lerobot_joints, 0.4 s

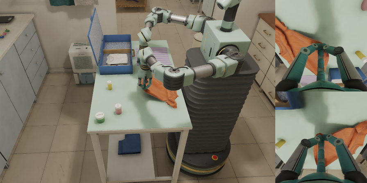R joints 95 30 -100 103 121 -98 -47, 496 -118 952, 3 0 -100, -86 51 -3, 0, tips 0 -4 148, 8 7 149, -6 4 148. L joints 93 27 -96 101 121 -101 -46, 500 97 952, 3 0 -100, 87 49 3, 0, tips 0 7 147, 5 -3 147, -9 -7 148. Torso joints 377. Base. Camera 589 1163 1855, -3 -75 -66, -100 5 -1
{"right_j1.pos": 95.3, "right_j2.pos": 29.6, "right_j3.pos": -99.6, "right_j4.pos": 102.7, "right_j5.pos": 120.8, "right_j6.pos": -98.0, "right_j7.pos": -46.7, "right_grip.pos": 0, "right_thumb_x.pos": 0.0, "right_thumb_y.pos": -4.5, "right_thumb_z.pos": 148.4, "right_index_x.pos": 8.3, "right_index_y.pos": 6.9, "right_index_z.pos": 148.9, "right_middle_x.pos": -6.1, "right_middle_y.pos": 3.8, "right_middle_z.pos": 148.3, "left_j1.pos": 93.0, "left_j2.pos": 26.8, "left_j3.pos": -96.5, "left_j4.pos": 100.6, "left_j5.pos": 121.0, "left_j6.pos": -101.0, "left_j7.pos": -45.9, "left_grip.pos": 0, "left_thumb_x.pos": 0.0, "left_thumb_y.pos": 6.8, "left_thumb_z.pos": 147.2, "left_index_x.pos": 4.5, "left_index_y.pos": -3.0, "left_index_z.pos": 147.1, "left_middle_x.pos": -9.0, "left_middle_y.pos": -6.7, "left_middle_z.pos": 148.3, "t1.pos": 377.4, "forward.pos": 0.0, "left.pos": 0.0, "turn_left.pos": 0.0}

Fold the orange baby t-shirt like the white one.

{"right_j1.pos": 101.0, "right_j2.pos": 30.3, "right_j3.pos": -99.2, "right_j4.pos": 107.2, "right_j5.pos": 124.6, "right_j6.pos": -99.4, "right_j7.pos": -43.1, "right_grip.pos": 9, "right_thumb_x.pos": 0.0, "right_thumb_y.pos": 13.3, "right_thumb_z.pos": 137.8, "right_index_x.pos": -13.4, "right_index_y.pos": -7.1, "right_index_z.pos": 134.1, "right_middle_x.pos": 13.6, "right_middle_y.pos": -8.2, "right_middle_z.pos": 133.7, "left_j1.pos": 99.4, "left_j2.pos": 28.7, "left_j3.pos": -96.8, "left_j4.pos": 107.6, "left_j5.pos": 125.4, "left_j6.pos": -102.2, "left_j7.pos": -40.1, "left_grip.pos": 6, "left_thumb_x.pos": 0.0, "left_thumb_y.pos": -8.1, "left_thumb_z.pos": 138.6, "left_index_x.pos": -13.3, "left_index_y.pos": 7.8, "left_index_z.pos": 134.4, "left_middle_x.pos": 11.7, "left_middle_y.pos": 6.4, "left_middle_z.pos": 134.5, "t1.pos": 377.4, "forward.pos": 0.0, "left.pos": 0.0, "turn_left.pos": 0.0}
